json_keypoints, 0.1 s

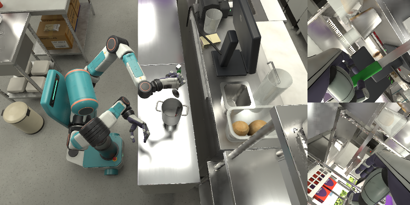R 388 -216 297, -5 -99 -13, 100 -4 -6, 44, tips 15 18 122, 22 77 123, 4 77 123, -12 77 119, -28 79 107. L 616 97 448, 49 87 -8, -87 49 2, 1, tips 19 -31 105, 19 -62 104, 7 -33 70, -8 -29 64, -17 -31 56. Camera 478 -554 1358, -1 47 -88, 100 -4 -2
{"right": {"points": [393.9, -96.8, 313.2, 355.7, -214.2, 299.1, 419.7, -217.0, 295.5], "thumb": [15.3, 17.6, 122.1], "index": [21.5, 76.7, 123.2], "middle": [4.2, 76.9, 123.2], "ring": [-12.2, 77.4, 119.2], "little": [-27.9, 78.8, 107.0]}, "left": {"points": [557.3, -7.3, 458.3, 606.9, 102.0, 448.5, 625.2, 91.6, 448.0], "thumb": [18.8, -31.2, 105.1], "index": [19.1, -62.0, 104.4], "middle": [7.0, -32.6, 69.8], "ring": [-7.8, -28.7, 64.4], "little": [-16.8, -31.1, 56.5]}}

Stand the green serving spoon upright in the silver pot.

{"right": {"points": [394.3, -96.8, 313.1, 356.0, -214.2, 299.0, 419.9, -217.0, 295.4], "thumb": [15.3, 17.9, 122.0], "index": [21.5, 76.8, 123.2], "middle": [4.3, 76.4, 123.2], "ring": [-12.1, 77.1, 119.1], "little": [-27.9, 78.9, 106.7]}, "left": {"points": [562.7, -15.2, 455.3, 614.6, 93.2, 448.0, 631.8, 83.1, 447.7], "thumb": [17.8, -38.3, 100.6], "index": [19.4, -55.1, 101.0], "middle": [7.0, -32.5, 69.7], "ring": [-8.2, -28.8, 63.1], "little": [-16.3, -31.2, 57.2]}}
